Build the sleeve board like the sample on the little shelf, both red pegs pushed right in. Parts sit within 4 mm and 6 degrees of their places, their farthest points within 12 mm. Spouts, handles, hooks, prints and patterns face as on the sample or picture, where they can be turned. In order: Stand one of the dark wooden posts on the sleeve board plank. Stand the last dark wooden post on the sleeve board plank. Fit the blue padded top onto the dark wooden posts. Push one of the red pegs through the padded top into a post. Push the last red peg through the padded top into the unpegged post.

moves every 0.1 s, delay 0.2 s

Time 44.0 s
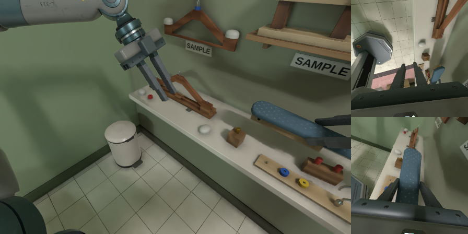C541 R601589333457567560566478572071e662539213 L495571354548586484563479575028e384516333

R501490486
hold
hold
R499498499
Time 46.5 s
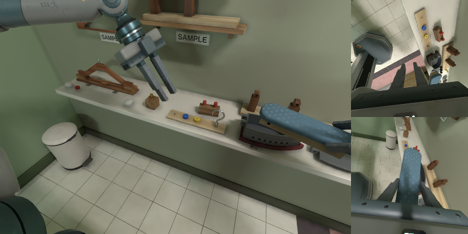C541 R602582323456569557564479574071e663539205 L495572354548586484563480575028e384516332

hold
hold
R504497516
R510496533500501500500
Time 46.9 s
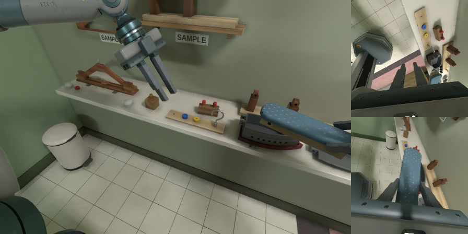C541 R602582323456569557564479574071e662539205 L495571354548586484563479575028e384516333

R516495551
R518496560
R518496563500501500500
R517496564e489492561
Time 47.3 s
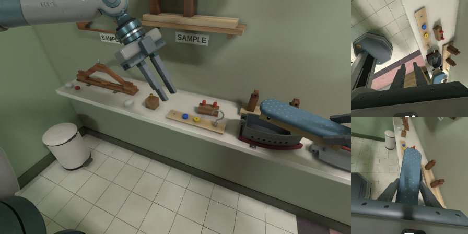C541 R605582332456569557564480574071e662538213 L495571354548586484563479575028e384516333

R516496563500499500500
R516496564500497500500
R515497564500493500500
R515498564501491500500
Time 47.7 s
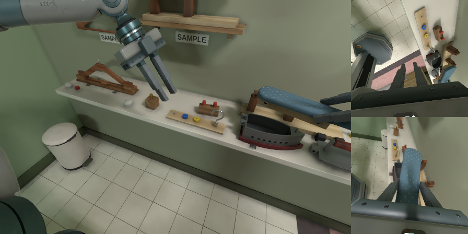C541 R610581352456570556564481575071e659535231 L495571354548586484563479575028e384516332

R514501561502488500500
R514504557503488500500
R511509549503487500500
R509513541503488500500
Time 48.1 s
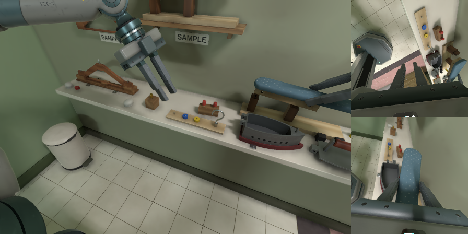C541 R615582372450571551556481581071e652538253 L495571354548586484563479575028e384516332

R505512527
R503507514502496500500
hold
hold
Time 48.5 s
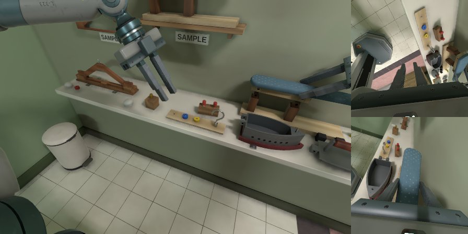C541 R619586387443570544544480588071e641544273 L495571353548586484563479575028e383516332

hold
hold
R500503498500499501500
R501507498501498502500
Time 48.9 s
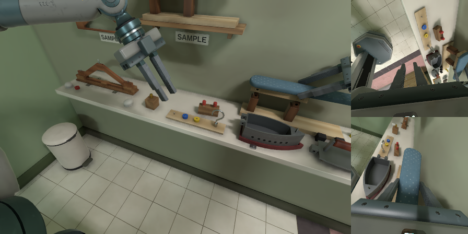C541 R619586388443569545543479588071e639545275 L495571353548586484563479575028e383516332

R501511497501498502500
R501512498
R500514498
R500517499
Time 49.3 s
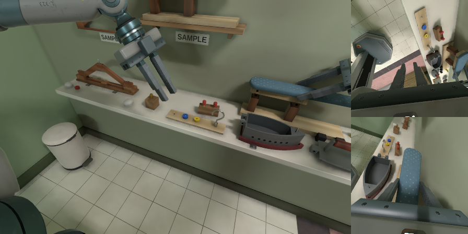C541 R620589388442569544542479588071e639547275 L495571353548586484563479575028e384516332

R500518499500500500500
R500515499
R500509498500500499500
R500505498500500499500
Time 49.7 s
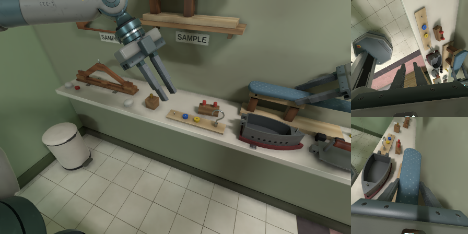C541 R620594388442568544542479589071e640550276 L495571353548586484563479575028e384516332

hold
hold
L510507512498495498500
L520514526496489496500
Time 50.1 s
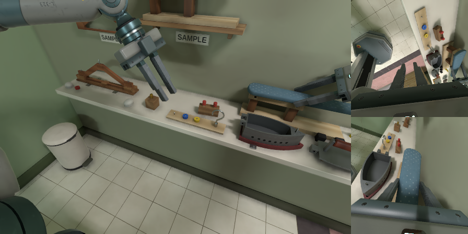C541 R620595388441568544541479588071e640551275 L495571354548586484563479575028e384516332

L530522540494484494500e520509519
L534526546493481493500e523510521
L536528549493480492500e525511522
L536528550493479492500e527512522
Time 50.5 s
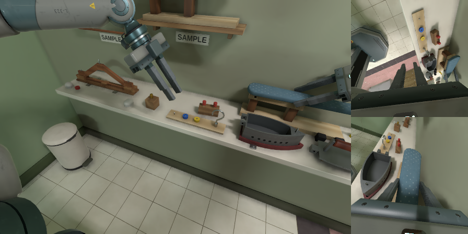C541 R620595388441568544541479588071e640551276 L501576362553584486553481583028e387518335

L535529551493479493500e529514523
L534529551492478493500e531515523
L534530551492478494500e533515523
L534532550492478494500e535516522
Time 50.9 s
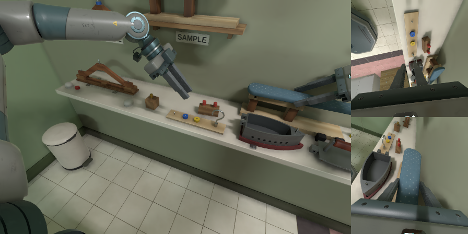C541 R620595388442568544541479588071e640551275 L512585378562578491532485594028e395521342

L534534548492479495500
L532536544492479496500
L528535537493481496500
L524531529495484497500
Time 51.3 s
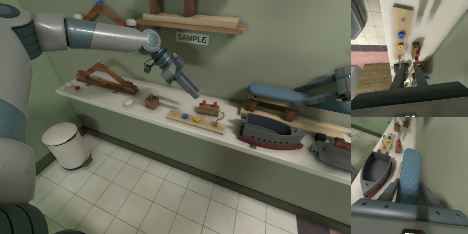C541 R620595388442568544541479588071e640550275 L523596394567574499508494599028e405526349

L516521518497490498500
hold
hold
hold
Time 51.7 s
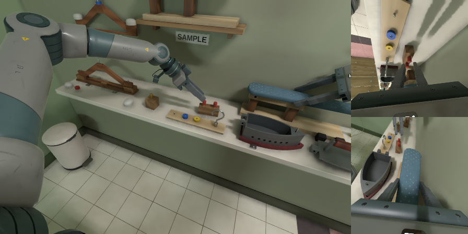C541 R620595388441568544541479588071e640550275 L530605403569572505492500600028e415531354

hold
L503506499500499500500
L506513499
L508519499
L508520499
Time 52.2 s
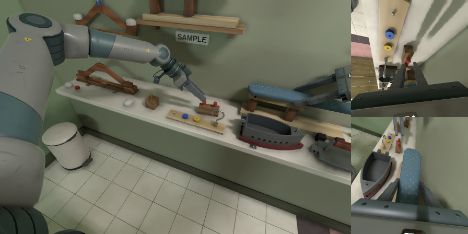C541 R620595388441568544541479588071e640550275 L531606404569572506491500600028e416532355

L506516499
L504512499
hold
hold
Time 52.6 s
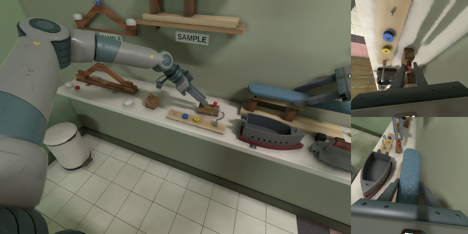C541 R620595388441568544541479588071e640550275 L533612404569572506491500600028e418535356

hold
L500500499500500500472
hold
hold
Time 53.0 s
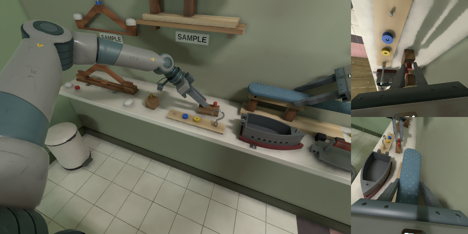C541 R620595388441568544541479588071e640550275 L534614404569572506491500600028e419536356

hold
L500498499
L500491499
L500482499
L500469500e502483497
